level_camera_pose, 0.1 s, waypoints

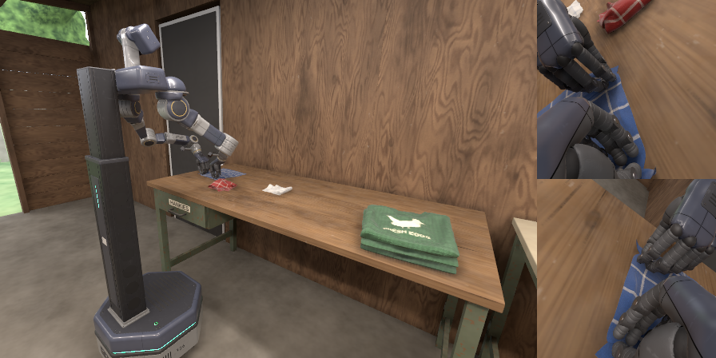R -340 429 1608, 0 100 1, -70 -1 72, 2, tips 15 40 123, 21 56 125, 4 58 125, -12 53 122, -28 55 109. L -454 429 1711, 0 100 0, -79 0 62, 5, tips 16 -39 122, 21 -60 125, 4 -59 124, -12 -56 121, -27 -58 109. Base. Camera 1243, 1 26 97, 100 -2 0
R415607652500600501430499572002t500500500i500500500m500500500r500500500l500500500 L387607678500600500421500562005t500500500i500500500m500500500r500500500l500500500 B500500500

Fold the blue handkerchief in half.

R415607652499600500431500572001t501506498i499496499m500497499 L386607678500600500422500562000t500497499i500504499r500499500
